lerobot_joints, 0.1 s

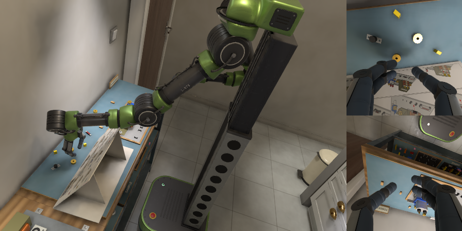R joints -13 -43 127 -50 -65 -79, 289 -261 143, 34 0 -94, -38 91 -14, 29, tips 0 -24 145, 12 22 146, -12 22 147. L joints 21 31 50 34 -105 61, 574 349 98, -6 -2 -100, -20 -98 3, 29, tips 0 23 146, 12 -22 147, -12 -22 147. Torso joints 832. Base. Camera 135 1051 1021, 6 -78 -62, -95 -23 21
{"right_j1.pos": -13.5, "right_j2.pos": -43.2, "right_j3.pos": 127.4, "right_j4.pos": -49.6, "right_j5.pos": -65.5, "right_j6.pos": -79.5, "right_grip.pos": 23, "right_thumb_x.pos": 0.0, "right_thumb_y.pos": -23.5, "right_thumb_z.pos": 145.1, "right_index_x.pos": 11.5, "right_index_y.pos": 22.2, "right_index_z.pos": 146.5, "right_middle_x.pos": -11.5, "right_middle_y.pos": 22.2, "right_middle_z.pos": 146.5, "left_j1.pos": 21.1, "left_j2.pos": 30.8, "left_j3.pos": 49.9, "left_j4.pos": 34.0, "left_j5.pos": -105.3, "left_j6.pos": 60.6, "left_grip.pos": 23, "left_thumb_x.pos": 0.0, "left_thumb_y.pos": 23.3, "left_thumb_z.pos": 145.6, "left_index_x.pos": 11.5, "left_index_y.pos": -22.4, "left_index_z.pos": 146.7, "left_middle_x.pos": -11.5, "left_middle_y.pos": -22.2, "left_middle_z.pos": 146.7, "t1.pos": 832.1, "forward.pos": 0.0, "left.pos": 0.0, "turn_left.pos": 0.0}

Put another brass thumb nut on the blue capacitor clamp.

{"right_j1.pos": -13.4, "right_j2.pos": -43.2, "right_j3.pos": 127.4, "right_j4.pos": -49.6, "right_j5.pos": -65.4, "right_j6.pos": -79.6, "right_grip.pos": 23, "right_thumb_x.pos": 0.0, "right_thumb_y.pos": -23.6, "right_thumb_z.pos": 145.0, "right_index_x.pos": 11.5, "right_index_y.pos": 22.8, "right_index_z.pos": 147.3, "right_middle_x.pos": -11.5, "right_middle_y.pos": 22.8, "right_middle_z.pos": 147.3, "left_j1.pos": 23.2, "left_j2.pos": 32.7, "left_j3.pos": 41.4, "left_j4.pos": 32.9, "left_j5.pos": -97.5, "left_j6.pos": 53.9, "left_grip.pos": 23, "left_thumb_x.pos": 0.0, "left_thumb_y.pos": 23.6, "left_thumb_z.pos": 145.6, "left_index_x.pos": 11.5, "left_index_y.pos": -22.3, "left_index_z.pos": 146.7, "left_middle_x.pos": -11.5, "left_middle_y.pos": -21.6, "left_middle_z.pos": 146.7, "t1.pos": 832.1, "forward.pos": 0.0, "left.pos": 0.0, "turn_left.pos": 0.0}
